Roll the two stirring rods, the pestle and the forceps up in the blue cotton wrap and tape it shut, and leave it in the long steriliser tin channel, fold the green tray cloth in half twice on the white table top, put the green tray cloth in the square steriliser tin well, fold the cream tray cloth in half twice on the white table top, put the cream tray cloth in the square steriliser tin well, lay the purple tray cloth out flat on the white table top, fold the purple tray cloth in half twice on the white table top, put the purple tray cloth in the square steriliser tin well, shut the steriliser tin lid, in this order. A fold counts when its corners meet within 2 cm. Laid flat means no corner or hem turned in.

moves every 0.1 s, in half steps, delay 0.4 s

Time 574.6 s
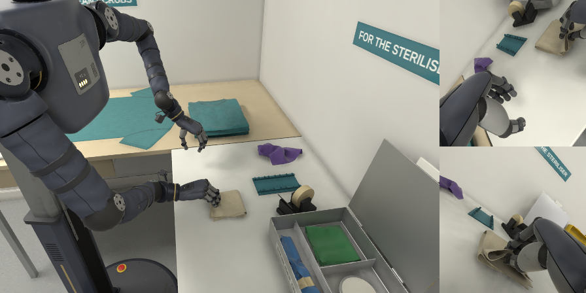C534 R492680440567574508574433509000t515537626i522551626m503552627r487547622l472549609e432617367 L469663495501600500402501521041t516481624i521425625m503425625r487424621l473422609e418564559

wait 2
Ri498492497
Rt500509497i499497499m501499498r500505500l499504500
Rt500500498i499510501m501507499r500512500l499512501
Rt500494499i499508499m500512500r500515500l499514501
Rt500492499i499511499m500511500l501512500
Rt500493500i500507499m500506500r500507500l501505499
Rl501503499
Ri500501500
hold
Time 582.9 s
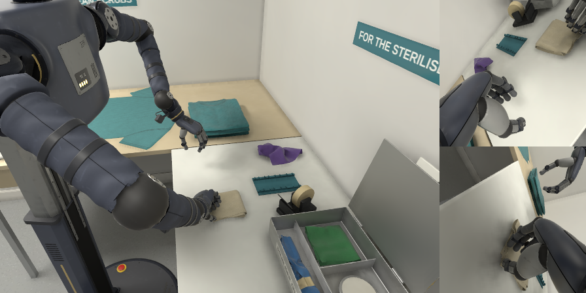C534 R489684427545586525474486596022t515529624i521565625m504565626r487566622l472568609e464585341 L469663495501600500402501521041t516481624i521425625m503425625r487424621l473422609e418564559

hold
Rt502502501i500496500m500496500r500496500l500496500
R500504498t502501500i500499500m500499499r500494500l500494500
R502504498t502506499i500497499m500497499r500494500l500494500
R502504498t502509498i500495499m500497499r500495500l500495500
R500504496
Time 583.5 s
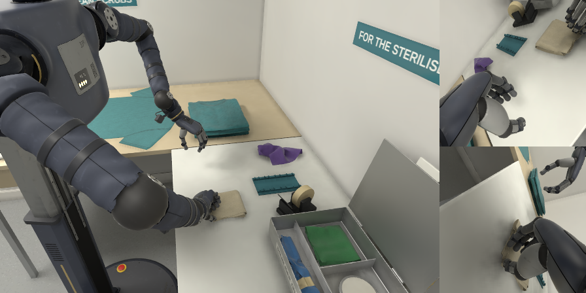C534 R489684426546586525474487596021t514529624i521565625m504565626r487566622l472568609e464585341 L469663495501600500402501521041t516481624i521425625m503425625r487424621l473422609e418564559

R500504496t502505499
Rt501503499m500498500r500499500l500499500
R500504496i500496499r500499500l500499500
Rt501502499r500498500
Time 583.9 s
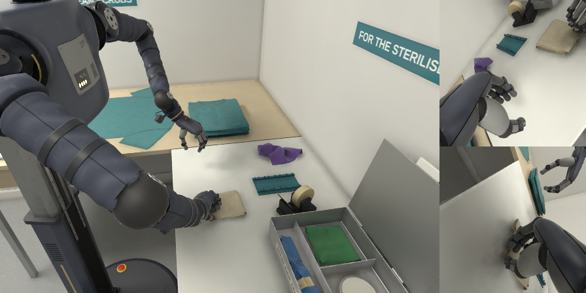C534 R490684426546586525474486596011t514536623i521562625m504561625r487559622l472560609e465585341 L469663495501600500402501521041t516481624i521425625m503425625r487424621l473422609e418564559

Rt501502500l500499500
Rt501501500
hold
Rt500500501l500499500
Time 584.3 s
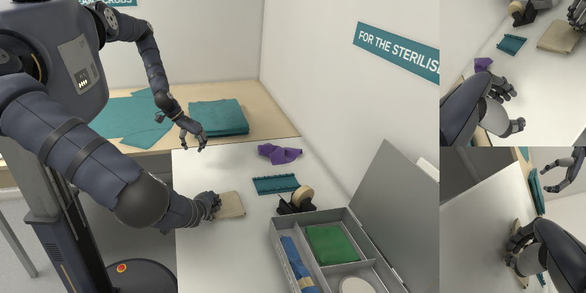C534 R490684426545586525474486595006t515539622i520561625m504559625r487557622l472559609e465585341 L469663495501600500402501521041t516481624i521425625m503425625r487424621l473422609e418564559

Rt500498501i500499500
Re512488515
R500502498t500497500r500499500l500499500
R500494500t501497501
R500486500
R500478500
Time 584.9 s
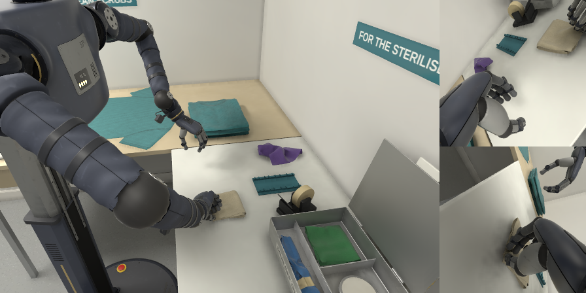C534 R490684425545586525474486595006t515538623i520560625m504559625r487556622l472557609e465584341 L469663495501600500402501521041t516481624i521425625m503425625r487424621l473422609e418564559

R500474500500502502500t500499500
R498480502500508504500t500498501i501501501m500502501r500506500l500506500e490502479
R494490505501514506500e491508487
R492496505501516506500t500498500r500506500l500506500e504496502
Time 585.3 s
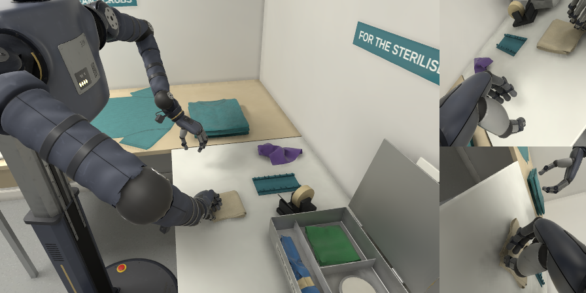C534 R490682425545586525474487596009t515535624i520559625m504559625r487555622l472557609e466582341 L469663495500600500402501521041t516481624i521425625m503425625r487424621l473422609e418564559

R492496505501516506500e516484516
R492496505501518508500e516484516
R492498503501518508500e507494509
R494498503501518508500e505498508
